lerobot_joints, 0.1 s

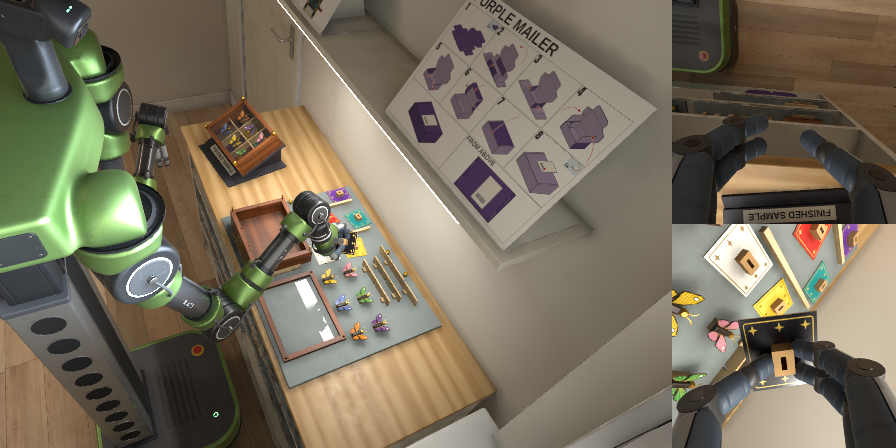R joints -22 15 108 -19 -112 -31, 612 -40 958, 66 29 -70, 37 68 63, 13, tips 0 -16 145, 12 15 146, -12 15 146. L joints 64 -11 133 -16 -85 -158, 202 540 903, 0 0 -100, 0 100 0, 28, tips 0 23 146, 12 -22 147, -12 -22 147. Torso joints 613. Base. Camera 137 -740 1982, 36 56 -75, 90 -42 11
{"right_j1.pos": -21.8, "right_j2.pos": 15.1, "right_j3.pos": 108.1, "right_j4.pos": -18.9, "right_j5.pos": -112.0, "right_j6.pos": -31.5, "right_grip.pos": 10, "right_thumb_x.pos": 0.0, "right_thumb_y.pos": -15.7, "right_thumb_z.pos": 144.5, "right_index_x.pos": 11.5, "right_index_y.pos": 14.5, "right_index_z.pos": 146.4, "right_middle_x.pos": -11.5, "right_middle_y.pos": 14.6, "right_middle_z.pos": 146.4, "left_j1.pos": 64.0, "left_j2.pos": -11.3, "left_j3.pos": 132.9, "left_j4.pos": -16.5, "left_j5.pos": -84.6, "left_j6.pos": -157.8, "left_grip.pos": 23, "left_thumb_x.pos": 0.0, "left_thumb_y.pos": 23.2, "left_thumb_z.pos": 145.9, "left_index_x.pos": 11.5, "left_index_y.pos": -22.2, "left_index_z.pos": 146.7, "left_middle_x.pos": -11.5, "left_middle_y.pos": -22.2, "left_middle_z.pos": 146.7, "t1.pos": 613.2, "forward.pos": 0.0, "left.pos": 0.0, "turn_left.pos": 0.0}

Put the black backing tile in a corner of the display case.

{"right_j1.pos": -22.2, "right_j2.pos": 13.1, "right_j3.pos": 110.1, "right_j4.pos": -4.3, "right_j5.pos": -112.0, "right_j6.pos": -7.3, "right_grip.pos": 0, "right_thumb_x.pos": 0.0, "right_thumb_y.pos": -7.2, "right_thumb_z.pos": 141.2, "right_index_x.pos": 11.5, "right_index_y.pos": 6.0, "right_index_z.pos": 143.6, "right_middle_x.pos": -11.5, "right_middle_y.pos": 6.0, "right_middle_z.pos": 143.6, "left_j1.pos": 64.0, "left_j2.pos": -11.3, "left_j3.pos": 132.8, "left_j4.pos": -16.5, "left_j5.pos": -84.6, "left_j6.pos": -157.8, "left_grip.pos": 23, "left_thumb_x.pos": 0.0, "left_thumb_y.pos": 23.0, "left_thumb_z.pos": 146.0, "left_index_x.pos": 11.5, "left_index_y.pos": -22.3, "left_index_z.pos": 146.7, "left_middle_x.pos": -11.5, "left_middle_y.pos": -22.3, "left_middle_z.pos": 146.7, "t1.pos": 613.2, "forward.pos": 0.1, "left.pos": 0.0, "turn_left.pos": 0.0}
